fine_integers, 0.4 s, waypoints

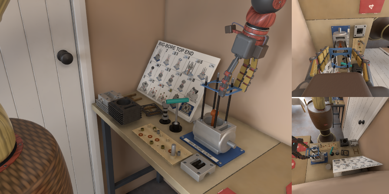R 670 -299 252, 6 20 -98, -96 29 0, 83. Base. Camera -58 -507 562, 71 54 -44, 61 -79 0
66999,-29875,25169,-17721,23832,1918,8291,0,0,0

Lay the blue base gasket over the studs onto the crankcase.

67071,-29883,16940,-17713,23828,1880,7709,-3,2,0
